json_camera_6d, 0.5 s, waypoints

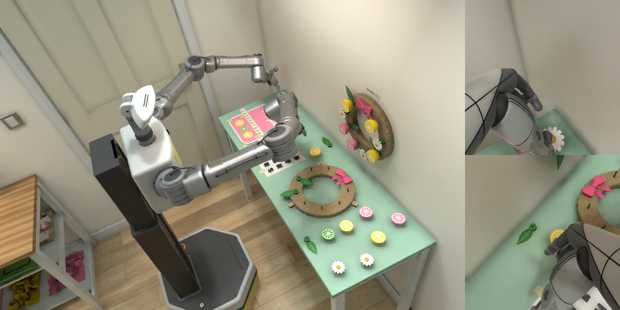R 304 -136 1714, 18 -1 98, 73 67 -13, 72, tips 9 -10 133, 16 109 135, 7 47 80, -11 43 71. L 262 -401 2054, 64 49 59, 15 68 -72, 21, tips 15 -24 122, 17 -77 123, 7 -47 80, -11 -43 71. Base. Camera 1301, -21 -69 -70
{"right": {"position": [0.304, -0.136, 1.714], "rotation": [0.658, -0.743, -0.122, 0.732, 0.669, -0.127], "gripper": 0.072, "thumb": [0.009, -0.010, 0.133], "index": [0.016, 0.109, 0.135], "middle": [0.007, 0.047, 0.080], "ring": [-0.011, 0.043, 0.071]}, "left": {"position": [0.262, -0.401, 2.054], "rotation": [0.752, -0.548, -0.367, 0.147, 0.681, -0.717], "gripper": 0.021, "thumb": [0.015, -0.024, 0.122], "index": [0.017, -0.077, 0.123], "middle": [0.007, -0.047, 0.080], "ring": [-0.011, -0.043, 0.071]}, "base": [0.000, 0.000, 0.000]}

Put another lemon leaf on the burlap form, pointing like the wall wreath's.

{"right": {"position": [0.374, -0.140, 1.629], "rotation": [0.450, -0.884, 0.129, 0.757, 0.301, -0.580], "gripper": 0.073, "thumb": [0.009, -0.010, 0.133], "index": [0.017, 0.112, 0.134], "middle": [0.006, 0.047, 0.080], "ring": [-0.010, 0.043, 0.072]}, "left": {"position": [0.262, -0.401, 2.053], "rotation": [0.752, -0.547, -0.367, 0.147, 0.682, -0.717], "gripper": 0.021, "thumb": [0.015, -0.025, 0.122], "index": [0.017, -0.077, 0.123], "middle": [0.007, -0.047, 0.080], "ring": [-0.011, -0.043, 0.071]}, "base": [0.000, 0.000, 0.000]}
